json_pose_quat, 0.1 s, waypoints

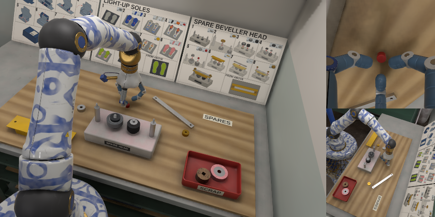R 578 6 44, -1 0 -100, 100 -1 -1, 28, tips 0 -22 133, 19 11 132, -19 11 132. Base. Camera -146 -237 721, 73 10 -67, 25 -96 13
{"arm": {"position": [0.578, 0.006, 0.044], "rotation": [0.004, -0.709, -0.705, 0.003], "gripper": 0.028, "thumb": [0.000, -0.022, 0.133], "index": [0.019, 0.011, 0.132], "middle": [-0.019, 0.011, 0.132]}, "base": [0.000, 0.000, 0.000]}

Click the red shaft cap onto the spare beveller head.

{"arm": {"rotation": [0.000, -0.706, -0.708, -0.003], "index": [0.019, 0.012, 0.132], "middle": [-0.019, 0.012, 0.132]}, "base": [0.000, 0.000, -0.001]}
